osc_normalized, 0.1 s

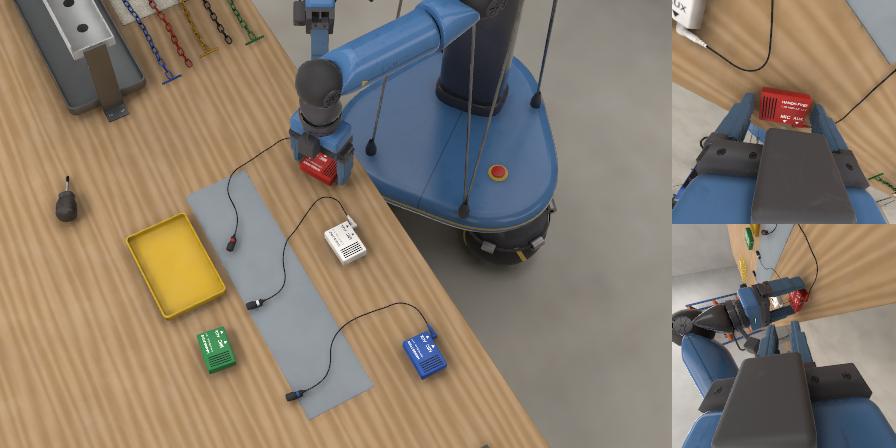R 467 -137 111, 82 36 -43, -38 -22 -90, 21. L 590 -77 20, 0 0 -100, -17 -99 0, 82. Camera 1475 365 1498, -46 -22 -86, -41 91 -1

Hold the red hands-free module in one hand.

[0.000, 0.000, 0.000, 0.000, 0.000, 0.000, 0.56, -0.002, -0.001, -0.003, 0.001, 0.007, 0.005, -0.74]
